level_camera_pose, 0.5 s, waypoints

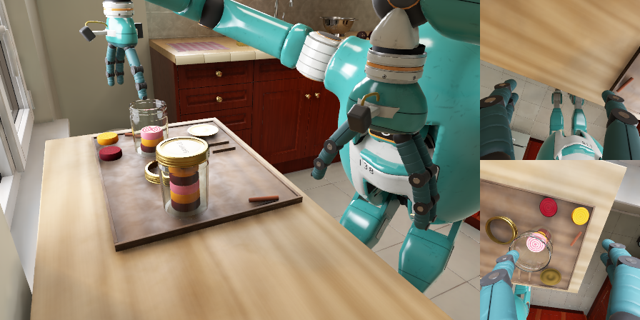R -253 204 784, -1 100 1, -65 -1 76, 126, tips 0 -74 146, 12 72 147, -12 72 146. L 171 233 387, 0 100 0, -71 0 71, 126, tips 0 75 145, 12 -74 147, -12 -74 147. Base. Camera 363, 1 45 89, 100 -2 0
R437551446499600501435499576126t500500500i500500500m500500500 L543558347500600500429500571126t500500500i500500500m500500500 B500500500

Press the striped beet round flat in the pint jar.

R437553446500600500435499576126t500499500i500502500m500502500
